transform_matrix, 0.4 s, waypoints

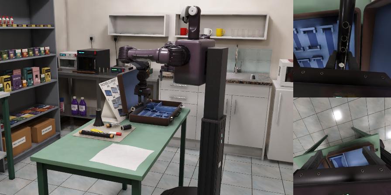R 439 -443 212, 0 0 -100, -100 0 0, 110. L 412 7 102, 0 0 -100, 100 3 0, 28. Base. Camera -649 1787 650, 49 -84 -23, -86 -50 2
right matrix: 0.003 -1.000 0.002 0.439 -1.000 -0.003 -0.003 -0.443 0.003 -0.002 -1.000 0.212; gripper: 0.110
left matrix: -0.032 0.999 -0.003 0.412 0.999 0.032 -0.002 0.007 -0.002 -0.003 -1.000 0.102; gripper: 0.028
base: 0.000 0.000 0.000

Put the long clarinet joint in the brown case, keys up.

right matrix: 0.007 -1.000 0.002 0.439 -1.000 -0.007 -0.001 -0.442 0.001 -0.002 -1.000 0.212
left matrix: -0.205 0.979 0.000 0.436 0.979 0.205 0.001 -0.030 0.001 0.000 -1.000 0.060; gripper: 0.020
